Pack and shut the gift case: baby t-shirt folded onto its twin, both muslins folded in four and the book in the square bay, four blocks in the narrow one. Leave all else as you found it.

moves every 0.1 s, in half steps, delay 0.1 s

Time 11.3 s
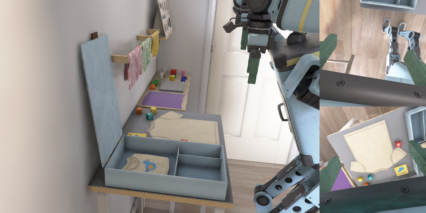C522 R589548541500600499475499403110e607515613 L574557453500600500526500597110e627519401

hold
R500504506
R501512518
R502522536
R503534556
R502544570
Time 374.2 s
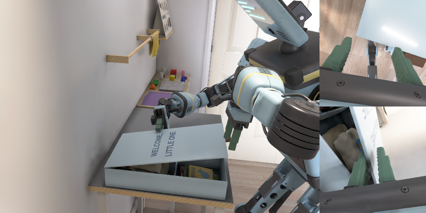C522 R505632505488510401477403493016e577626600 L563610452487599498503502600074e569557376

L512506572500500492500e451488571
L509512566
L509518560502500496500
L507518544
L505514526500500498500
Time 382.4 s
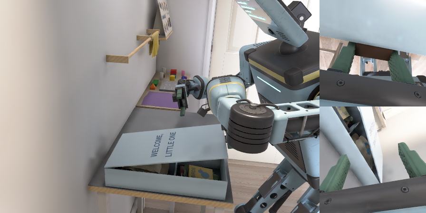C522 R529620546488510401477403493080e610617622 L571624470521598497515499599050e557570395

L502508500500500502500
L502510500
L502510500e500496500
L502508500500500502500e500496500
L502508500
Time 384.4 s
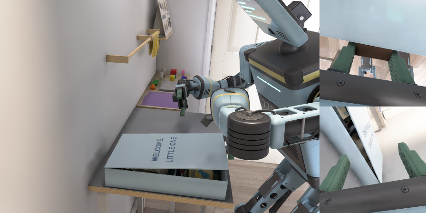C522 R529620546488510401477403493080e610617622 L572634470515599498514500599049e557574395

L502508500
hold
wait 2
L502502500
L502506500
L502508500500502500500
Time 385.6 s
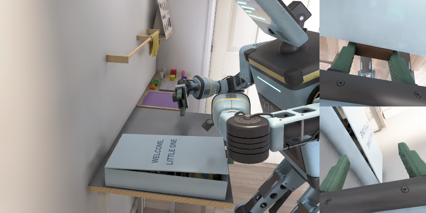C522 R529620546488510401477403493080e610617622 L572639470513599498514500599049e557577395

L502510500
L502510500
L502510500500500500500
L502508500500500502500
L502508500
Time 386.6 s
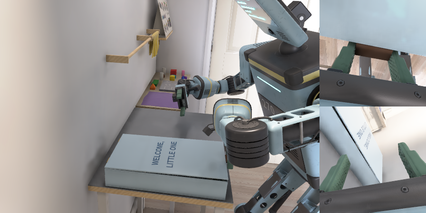C522 R529620546488510401477403493080e610617622 L572644470509600499514500599050e557580395

L502510500502500502500
L500510500
L502510500
L500500500500500500500
hold
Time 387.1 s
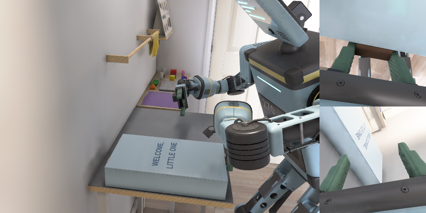C522 R529620546488510401477403493080e610617622 L572646470508600499514500599049e557581395

hold
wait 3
L500500500500502500510
L502500500500502500508
hold
L500500500
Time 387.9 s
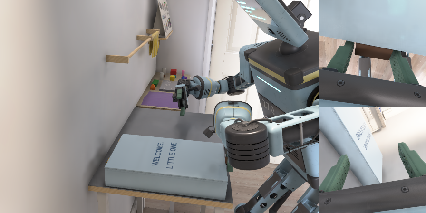C522 R529620546488510401477403493080e610617622 L572646470508600499514500599057e557581395

L498500500500500500512
hold
hold
hold
hold
L500492500
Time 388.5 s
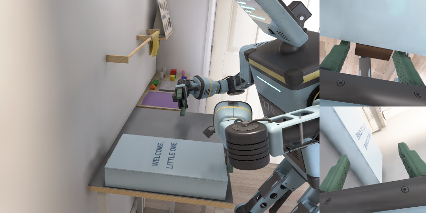C522 R529620546488510401477403493080e610617622 L572646470508600499515500599069e557581395

L500480500
L500464498
L498448496500500500503
L494442488
L494446478500500498503
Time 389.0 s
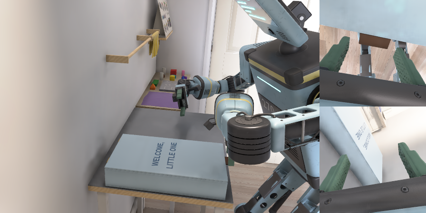C522 R529620546488510401477403493080e610617622 L572635469508600499514499599072e558575393

L491452464
L487458452498500498504
L485464444498500496500
L485470442
L485476438e543482441
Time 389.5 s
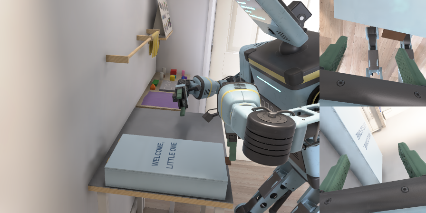C522 R529620546488510401477403493080e610617622 L568624456510600499515500599079e565568379

L483482436e545486445
L481488434500500502500e549490447
L479492432
L479490432498500504500
L479492434
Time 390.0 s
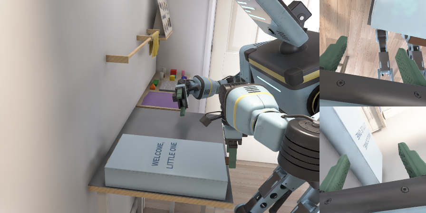C522 R529620546488510401477403493080e610617621 L563620437508600499515500599079e579566364

L479492434500500502500
L481492432500500502500
L481492434500500504500
L481492438
L487494452
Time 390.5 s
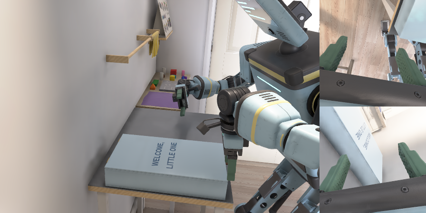C522 R529620546488510401477403493080e610617622 L558618421506600500515500599079e591567355

L491496470
L494498486
L498500496
hold
hold
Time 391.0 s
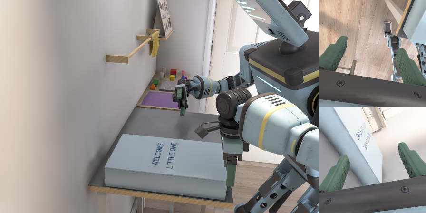C522 R529620546488510401477403493080e610617622 L556617416506600499515500599079e597567352

L500500500
hold
hold
hold
hold
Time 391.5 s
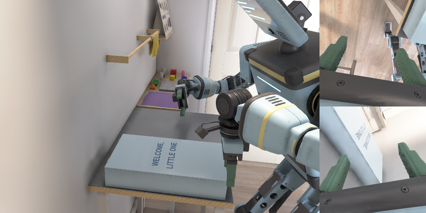C522 R529620546488510401477403493080e610617622 L556617415506600499515500599079e597567352

done
